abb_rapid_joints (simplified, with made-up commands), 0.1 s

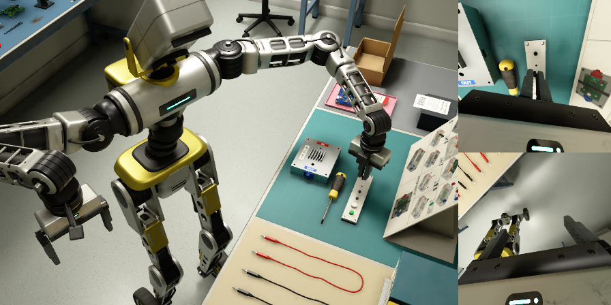R joints 10 111 12 112 118 -102 25, 310 -394 1199, 0 0 -100, 0 -100 0, 110. L joints 86 67 -103 86 89 -73 116, 452 416 921, 0 0 -100, 99 11 0, 8. Torso joints 473. Base. Camera 936 -515 2005, -54 45 -71, 65 76 -2
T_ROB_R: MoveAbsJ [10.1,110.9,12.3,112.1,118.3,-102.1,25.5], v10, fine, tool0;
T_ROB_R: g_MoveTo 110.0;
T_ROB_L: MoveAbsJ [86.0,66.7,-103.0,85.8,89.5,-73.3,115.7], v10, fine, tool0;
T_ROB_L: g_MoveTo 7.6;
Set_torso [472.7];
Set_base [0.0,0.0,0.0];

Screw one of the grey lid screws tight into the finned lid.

T_ROB_R: MoveAbsJ [10.2,110.8,12.3,112.1,118.3,-102.1,25.5], v10, fine, tool0;
T_ROB_L: MoveAbsJ [88.0,70.4,-102.1,94.0,88.2,-76.2,126.2], v400, fine, tool0;
T_ROB_L: g_MoveTo 0.0;
